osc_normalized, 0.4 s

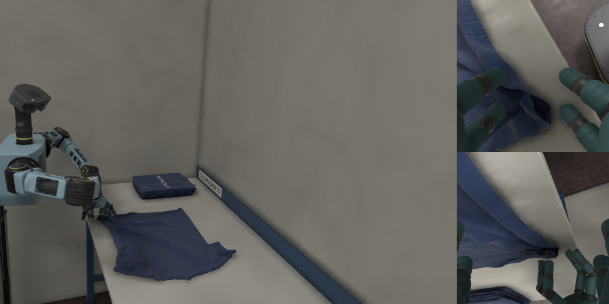R 347 -17 916, 11 41 -91, -97 26 -1, 112, tips 18 -66 131, 19 66 131, -19 66 131, -19 -67 131. L 334 149 849, 16 -59 -79, -87 29 -39, 44, tips 19 30 131, 19 -31 131, -19 -33 131, -19 33 131. Base. Camera 368 -1792 1750, 30 92 -27, 96 -28 9

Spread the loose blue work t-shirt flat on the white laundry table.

[0.000, 0.000, 0.000, 0.000, 0.000, 0.000, -1.00, 0.000, 0.000, 0.000, 0.000, 0.000, 0.000, 0.000, 0.000, 0.000, 0.000, 0.000, 0.000, -0.011, 0.081, 0.120, 0.061, 0.091, 0.116, 0.10, 0.000, 0.000, 0.000, 0.000, 0.000, 0.000, 0.000, 0.009, 0.003, 0.000, 0.000, 0.000, 0.000, 0.000, 0.000]
